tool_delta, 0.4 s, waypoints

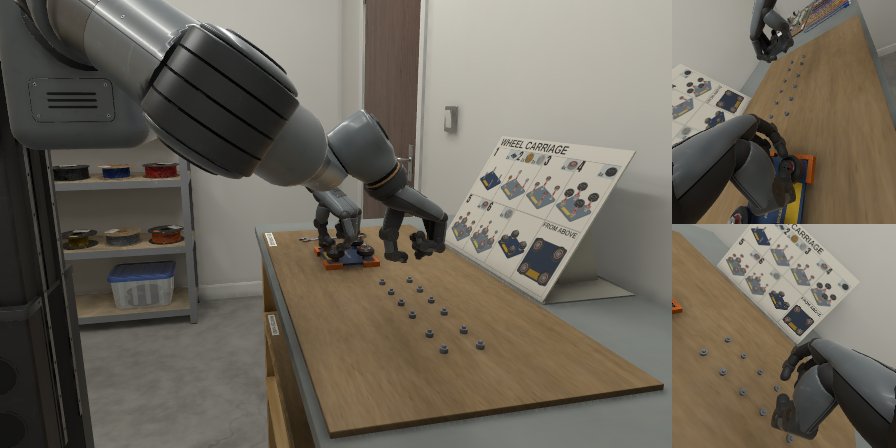R 123 245 764, 0 100 0, 93 0 38, 8, tips 17 29 108, 25 64 109, 6 43 75, -13 40 66. L 2 295 1014, 0 100 1, -79 -1 62, 6, tips 17 -30 108, 25 -62 109, 6 -44 74, -13 -40 65. Base. Camera 1243, 0 23 97, 100 0 0

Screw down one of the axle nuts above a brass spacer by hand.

R499500500500500500501t499499500i499500500m500500500r500500500 L499502499500500399494t500495500i499505500m500500501r500500501 B500500500
